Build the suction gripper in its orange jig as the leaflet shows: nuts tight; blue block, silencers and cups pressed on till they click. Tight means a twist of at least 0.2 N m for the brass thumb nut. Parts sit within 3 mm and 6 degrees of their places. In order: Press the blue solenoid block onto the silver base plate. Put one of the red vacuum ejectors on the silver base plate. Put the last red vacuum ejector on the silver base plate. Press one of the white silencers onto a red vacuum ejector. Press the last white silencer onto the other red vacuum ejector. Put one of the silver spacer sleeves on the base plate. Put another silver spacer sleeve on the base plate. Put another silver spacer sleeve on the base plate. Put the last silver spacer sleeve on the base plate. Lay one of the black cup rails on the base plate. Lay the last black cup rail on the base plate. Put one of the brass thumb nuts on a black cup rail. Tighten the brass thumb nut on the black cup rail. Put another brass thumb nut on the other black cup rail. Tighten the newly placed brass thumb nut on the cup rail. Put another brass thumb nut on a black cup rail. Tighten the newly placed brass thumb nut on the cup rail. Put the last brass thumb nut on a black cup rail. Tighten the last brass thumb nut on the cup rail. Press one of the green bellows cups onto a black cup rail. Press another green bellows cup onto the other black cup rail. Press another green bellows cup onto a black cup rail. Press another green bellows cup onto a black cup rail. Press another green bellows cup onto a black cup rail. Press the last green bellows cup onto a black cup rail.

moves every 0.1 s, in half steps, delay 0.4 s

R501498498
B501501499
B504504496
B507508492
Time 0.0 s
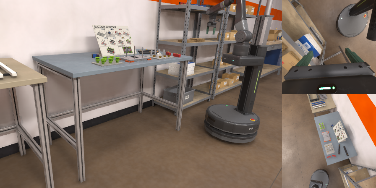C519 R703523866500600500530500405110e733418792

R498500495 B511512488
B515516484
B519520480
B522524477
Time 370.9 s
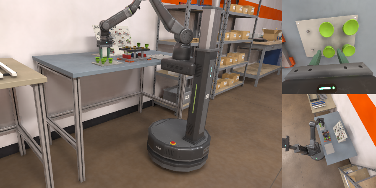C519 R434568639500600500428500431052e507450643

R502498501500500500460
R502498501500500500460
R503498499500500500460
hold
R502498501500500500460
R502498501500500500490
R502498501499500502490
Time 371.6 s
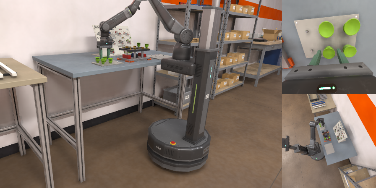C519 R434569639500600500428500431052e506451642

R502498501499500502490
R502498501500500500490
R503498499500500500490
R503498499500500500490
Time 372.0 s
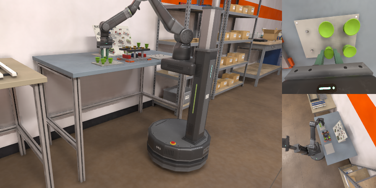C519 R434569639500600500428500431028e506451642

R504498502500500500490
R502498501500500500490
R502498501500500500490
R503498499500500500490
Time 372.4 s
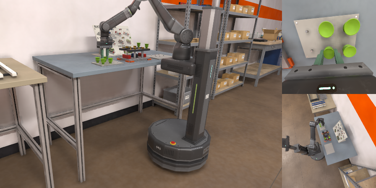C519 R434569639500600500428500431033e506451643

hold
hold
hold
R502472501
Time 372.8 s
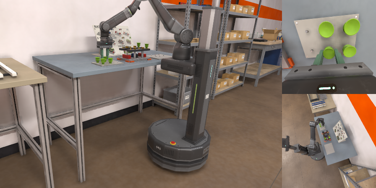C519 R435569639500600500428500431036e506451643

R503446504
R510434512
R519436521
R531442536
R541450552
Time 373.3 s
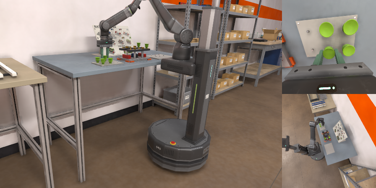C519 R434565639500600500428500431037e507450643

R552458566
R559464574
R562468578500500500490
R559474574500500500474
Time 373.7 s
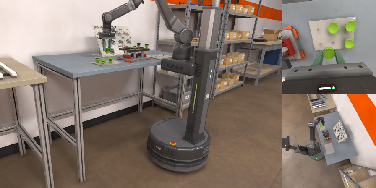C519 R439553645500600500428500431037e514441647

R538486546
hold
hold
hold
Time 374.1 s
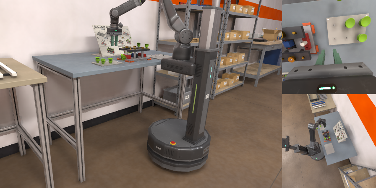C519 R452545661499600499428499431026e525432655

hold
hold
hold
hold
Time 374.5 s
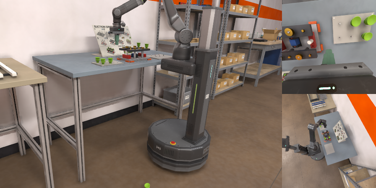C519 R454544664500600500428499431000e528429658

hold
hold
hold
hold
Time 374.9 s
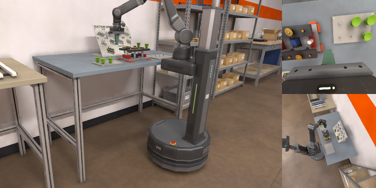C519 R454544665500600499428499431000e528429658

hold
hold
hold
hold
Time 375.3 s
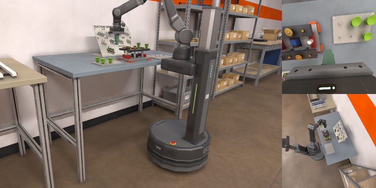C519 R454544665500600499428499431000e528429658

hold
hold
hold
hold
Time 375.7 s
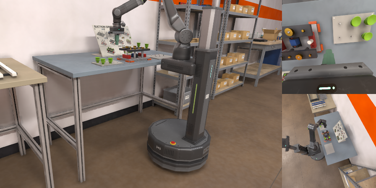C519 R454544665500600499428499431000e528429658

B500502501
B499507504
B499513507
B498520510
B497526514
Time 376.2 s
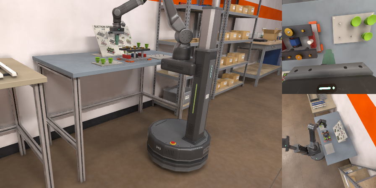C519 R454544664500600499428499431000e528429658

B496533517
B495539520
B495544523
B494549527
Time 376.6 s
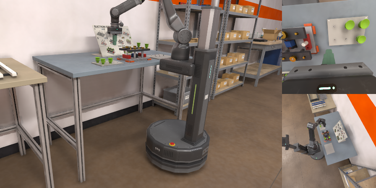C519 R450544656500600499430499429000e525429652

B493554529
B492558531
B492561533
B492565535
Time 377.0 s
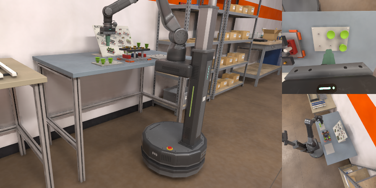C519 R439544633500600499434499425000e515429635

B491568536
B491570537
B491571538
B490572539
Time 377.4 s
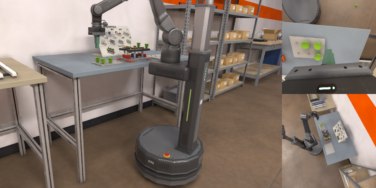C519 R427544597500600499442499419000e502429608

B490572539
B490572538
B490571537
B491569537
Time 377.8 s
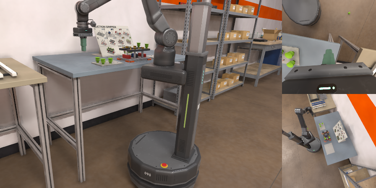C519 R416544553500600499452500412000e490430573

B491567536
B492564535
B492561533
B493557530
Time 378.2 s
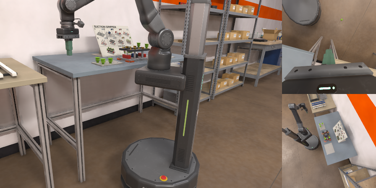C519 R410544507500600500462500408000e481429535

B493553528
B494548526
B495543523
B496537520
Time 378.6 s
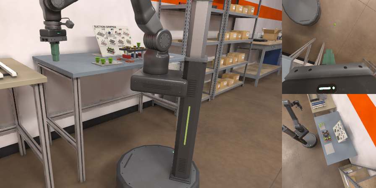C519 R410544467500600500472500404000e478429501

B496531516
B497525513
B498519510
B499512507
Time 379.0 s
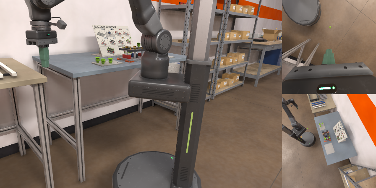C519 R412544437500600500479500402000e477429475

B500506503
hold
hold
hold
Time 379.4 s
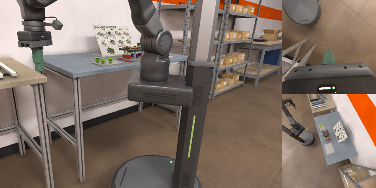C519 R414544422500600500483500402000e478429461

hold
R502500501
R501504503
R501510503e500512500
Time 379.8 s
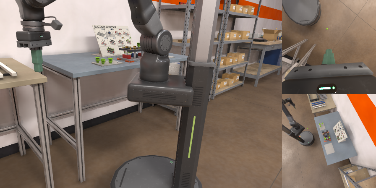C519 R414544421500600499483499401000e478429460

R502516501e502520501
R502522501e502526501
R502528501e500530500
R501534503e500536500
R501540503e500540500
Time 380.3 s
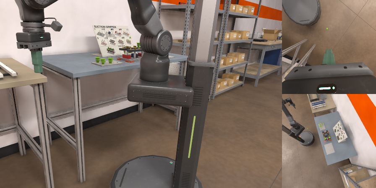C519 R414546421500600499483499401000e477430459

R501546503e499544497
R502548501e497546496
R502548501e497544496
R504542502e498542499
